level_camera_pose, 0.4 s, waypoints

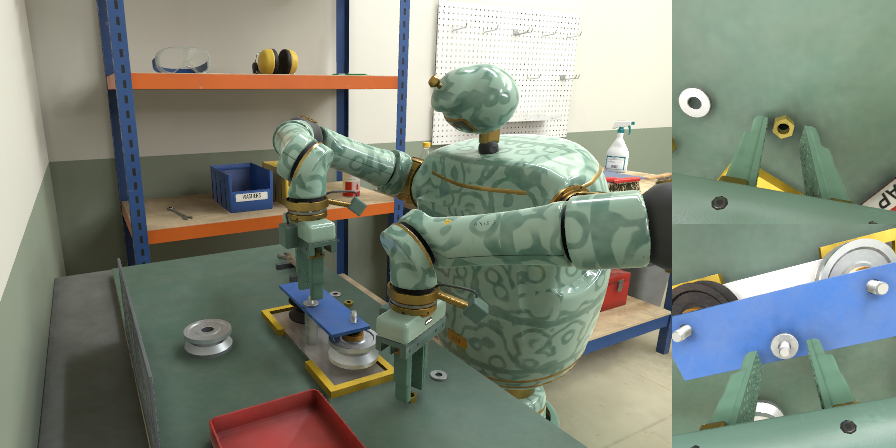R -43 317 776, 2 100 0, 45 -1 -89, 40. L 104 403 621, 1 100 0, -62 0 -79, 29. Base. Camera 446, 0 26 97, 100 0 0
R489579444502600500545499411040 L526601405501600500438500421029 B500500500

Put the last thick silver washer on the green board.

R489584444502600500545499411040 L526586405501600499425500434029
